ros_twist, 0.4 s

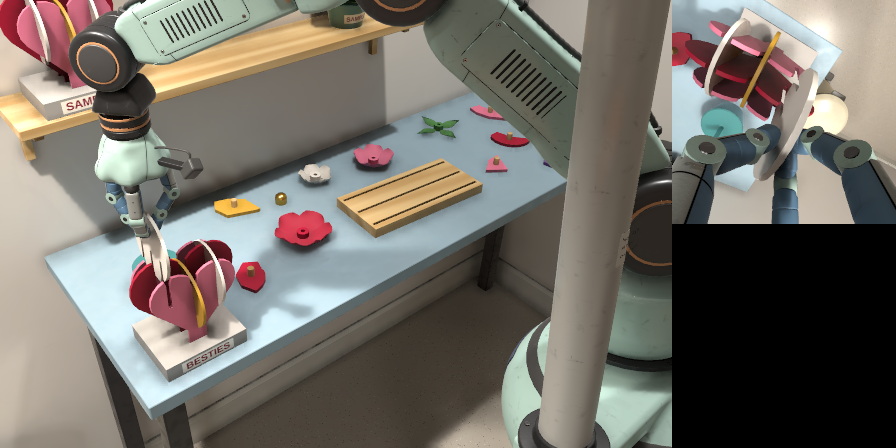R 467 388 1005, 2 0 -100, 3 100 0, 1, tips 0 -11 146, 5 5 146, -6 5 145. Base. Camera -262 655 1545, 62 -52 -59, -64 -77 1

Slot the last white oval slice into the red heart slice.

twist: {linear: {x: -0.001, y: 0.000, z: 0.007}, angular: {x: 0.00, y: 0.00, z: 0.00}}
gripper: {position: 0.003}
thumb: {thumb_x: 0.000, thumb_y: -0.038, thumb_z: 0.018}
index: {index_x: 0.040, index_y: 0.026, index_z: 0.025}
middle: {middle_x: -0.037, middle_y: 0.024, middle_z: 0.022}
cmd_vel: {linear: {x: 0.000, y: 0.000}, angular: {z: 0.000}}
